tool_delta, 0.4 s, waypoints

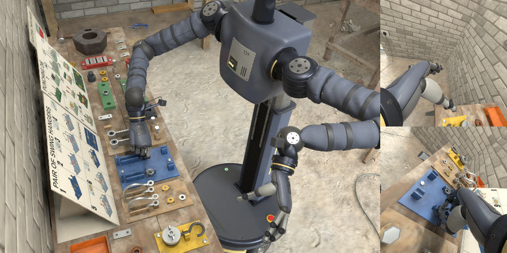R -146 1002 895, -13 99 -1, 37 4 -93, 7, tips 18 31 107, 18 61 108, 6 44 64, -10 41 58, -22 41 52. L 182 778 488, -73 61 -31, -49 -15 86, 96, tips 15 12 123, 21 -106 124, 4 -106 125, -13 -107 122, -28 -104 102. Base. Camera 1025, 2 69 72, 100 -3 0

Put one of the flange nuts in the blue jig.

R501500505500501498493t500502498i500496499m500500500r500500500l501499501 L500500500 B500500500
